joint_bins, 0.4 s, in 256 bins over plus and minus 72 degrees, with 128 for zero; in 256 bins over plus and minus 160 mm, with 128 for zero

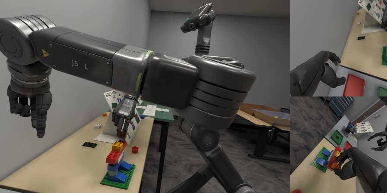R joints 78 11 -90 111 52 -64 28, 352 130 142, 15 -5 -99, 28 96 -1, 10, tips 15 33 124, 24 58 125, 5 59 125, -10 42 56, -22 41 51. L joints 81 53 -68 72 105 -74 -44, 561 313 231, 0 0 -100, -51 86 0, 49, tips 15 -15 124, 23 -79 125, 6 -78 125, -10 -40 66, -21 -39 60. Torso joints 306. Base. Camera 362 688 390, -15 -98 -16, -99 13 10

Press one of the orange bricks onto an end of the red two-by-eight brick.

128 128 128 128 128 128 128 0 127 127 128 128 128 128 128 128 128 128 128 128 128 129 128 128 128 128 128 128 128 128 129 128 128 128 128 128 128 128 128 128 128 128 128 128 128 128 128 128 128 128
